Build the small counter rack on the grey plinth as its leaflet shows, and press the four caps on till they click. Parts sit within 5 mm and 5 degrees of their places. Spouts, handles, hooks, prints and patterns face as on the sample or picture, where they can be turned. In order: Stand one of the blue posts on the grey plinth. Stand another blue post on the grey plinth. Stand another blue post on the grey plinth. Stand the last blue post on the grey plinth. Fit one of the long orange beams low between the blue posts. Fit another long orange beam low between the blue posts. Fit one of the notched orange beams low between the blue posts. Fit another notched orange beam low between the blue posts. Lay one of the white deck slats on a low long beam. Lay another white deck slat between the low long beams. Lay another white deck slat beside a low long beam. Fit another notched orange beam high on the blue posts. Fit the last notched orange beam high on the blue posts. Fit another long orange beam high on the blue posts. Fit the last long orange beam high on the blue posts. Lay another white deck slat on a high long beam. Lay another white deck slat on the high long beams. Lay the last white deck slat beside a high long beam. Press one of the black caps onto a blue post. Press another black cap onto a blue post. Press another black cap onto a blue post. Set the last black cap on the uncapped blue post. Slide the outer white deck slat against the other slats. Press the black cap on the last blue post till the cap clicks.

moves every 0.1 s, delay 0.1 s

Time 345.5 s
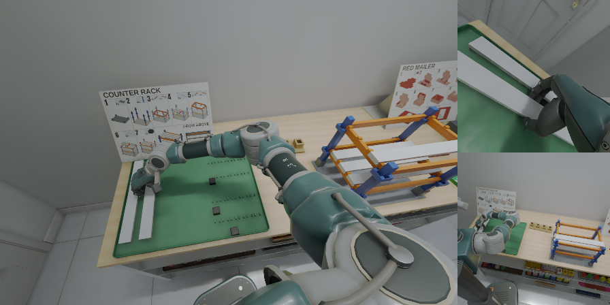C551 R428662330501600500402501482035t515522624i524572625m507572625r490540559l479540554e526585328 E474551

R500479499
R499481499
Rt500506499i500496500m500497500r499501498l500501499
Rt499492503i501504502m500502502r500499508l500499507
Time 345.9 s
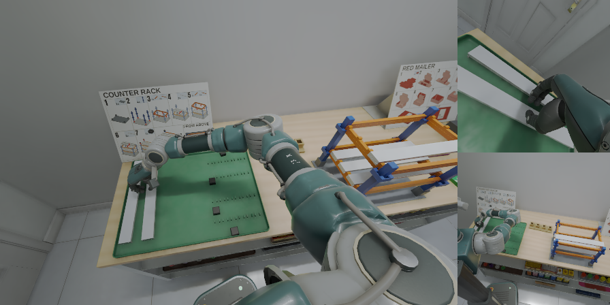C551 R428655330501600500402501482013t516536621i523563624m506565623r490541557l479541552e527582329 E474551

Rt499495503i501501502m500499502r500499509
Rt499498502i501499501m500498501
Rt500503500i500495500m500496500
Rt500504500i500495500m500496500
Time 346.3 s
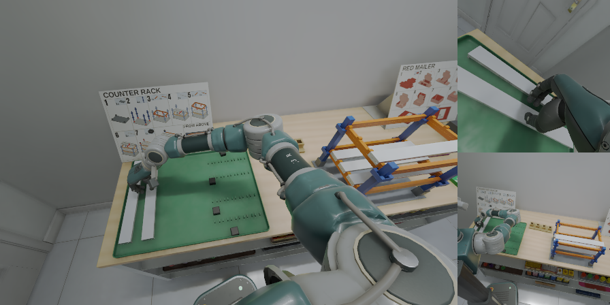C551 R428656330502600500402502482015t515533624i524562625m506563625r490540566l478539559e527582329 E474551

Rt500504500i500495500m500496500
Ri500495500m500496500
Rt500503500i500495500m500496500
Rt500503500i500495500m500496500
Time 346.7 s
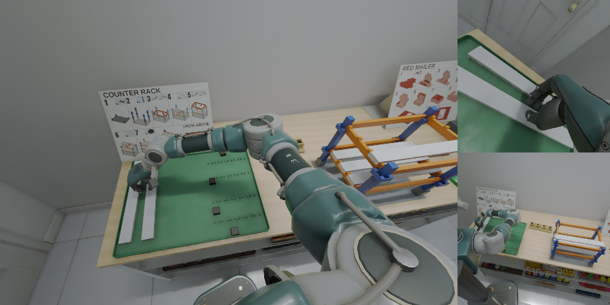C551 R428656330502600500402502482006t515537624i524556626m506558625r490540566l478539559e527582329 E474551

Rt500504500i500494500m500496500
Rt500504500m500495500
R500500499500499500500t500494500i500510500m500505500
R500501499500497500500t500487500i500515500m500513500
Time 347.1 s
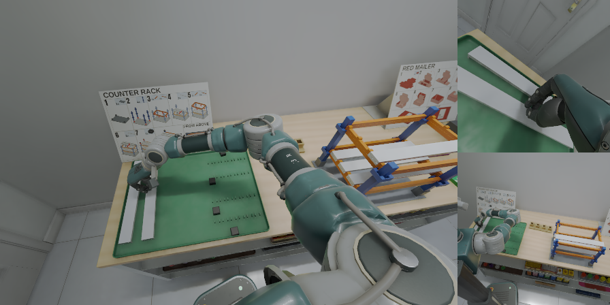C551 R428656330501600500402501482000t515539624i524553626m506555625r490540566l478539559e527582329 E474551

R500502498500497500500t500482500i501519500m500518500
R500502498500498500500t500482500i500517499m500517500
R500502498
R500503498t500494500
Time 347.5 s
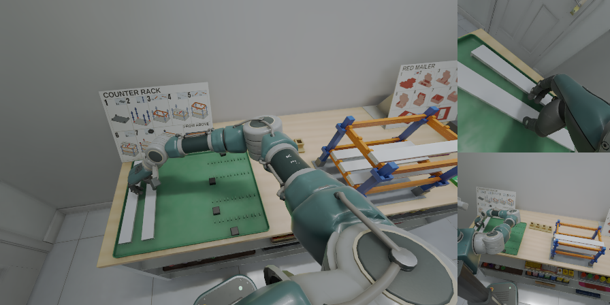C551 R428656330501600500402501479039t515520624i524573625m506574625r490540566l478539559e527583329 E474551

R500503498
R500503498
R499502498
R499503498
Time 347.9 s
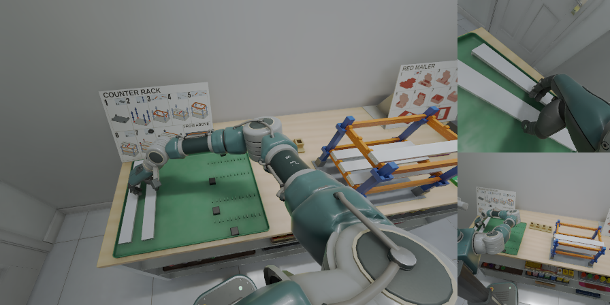C551 R428658330501600500402501479046t515516624i524577625m506577625r490540566l478539559e527583329 E474551

R500503499
hold
R500502499
R500502498
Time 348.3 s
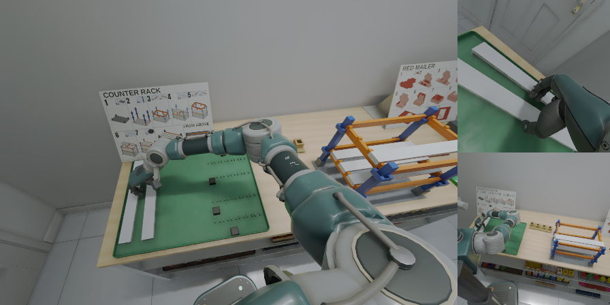C551 R428659330501600500402501479046t515516624i524577625m506577625r490540566l478539559e527584328 E474551

R500503498
R500502498
R500504498
R500507498
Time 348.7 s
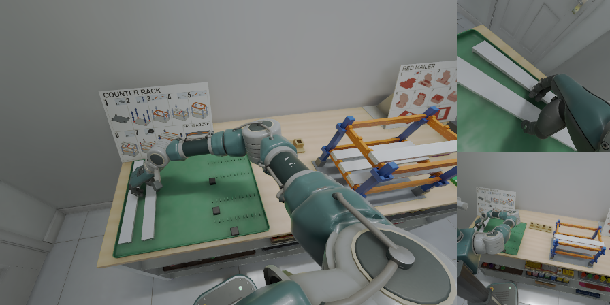C551 R428660330501600500402501479046t515516624i524577625m506577625r490540566l478539559e527585328 E474551

R500510498
R500510499
R499507499
R499503499
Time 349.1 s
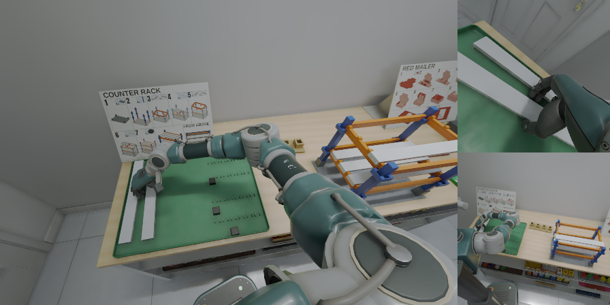C551 R428664330501600500402501479046t515516624i524577625m506577625r490540566l478539559e526587327 E474551

hold
hold
Rt500506500i500496500m500495500
hold
Rt500505500i500496500m500495500
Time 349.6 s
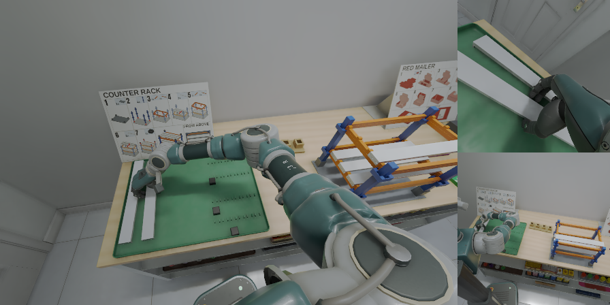C551 R428664330501600500402501479041t515519624i524575625m506575625r490540566l478539559e526587327 E474551

Rt500501500i500496500m500495500
Ri500501500m500499500
Rt500507499i499499500m500499499r500500499
Rt501513497i499496499m500497498r500500497l501500497
Rt501515497i499494499m500494498
